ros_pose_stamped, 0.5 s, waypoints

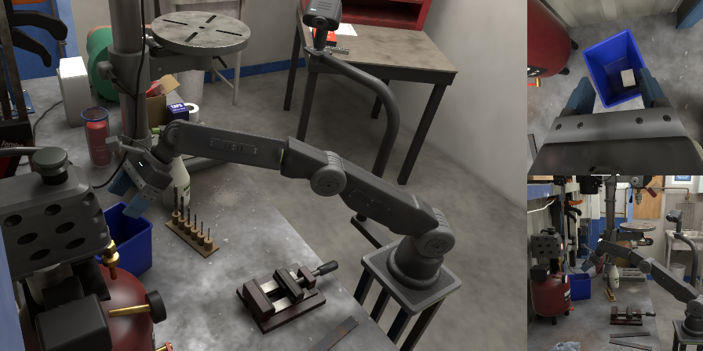R 618 -340 209, 70 6 -72, 8 -100 0, 70. Camera 778 350 839, -47 -63 -62, -85 52 11
pose: {position: {x: 0.6184, y: -0.3398, z: 0.2086}, orientation: {x: -0.926, y: -0.038, z: -0.376, w: 0.016}}
gripper: {position: 0.0698}

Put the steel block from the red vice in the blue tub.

pose: {position: {x: 0.5894, y: -0.3420, z: 0.2417}, orientation: {x: -0.926, y: -0.037, z: -0.376, w: 0.016}}
